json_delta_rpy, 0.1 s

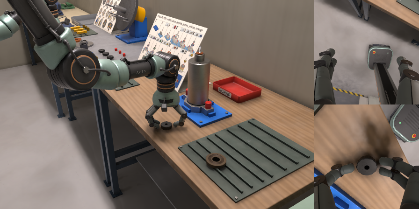R 477 -329 8, 0 0 -100, -60 80 0, 47, tips 0 -32 130, 12 31 131, -12 31 131. L 458 260 180, 0 0 -100, 0 -100 0, 126, tips 0 75 145, 12 -74 147, -12 -74 147. Base. Camera -168 -852 550, 66 58 -48, 64 -76 -3

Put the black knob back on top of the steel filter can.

{"right": {"grip": 0.39}}
